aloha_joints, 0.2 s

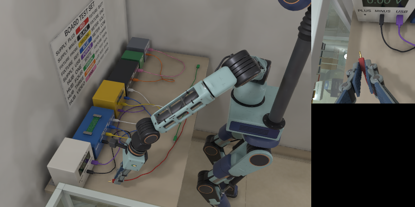R joints -79 53 -38 85 29 31 15, 468 505 99, 39 15 -91, 36 -93 0, 11. Torso joints 358. Base. Camera 165 1074 1074, 19 -70 -68, -96 -27 0
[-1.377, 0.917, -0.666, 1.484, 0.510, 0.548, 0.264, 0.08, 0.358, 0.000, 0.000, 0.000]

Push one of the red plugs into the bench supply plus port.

[-1.351, 1.073, -0.777, 1.240, 0.521, 0.724, 0.521, 0.00, 0.358, 0.000, 0.000, 0.000]
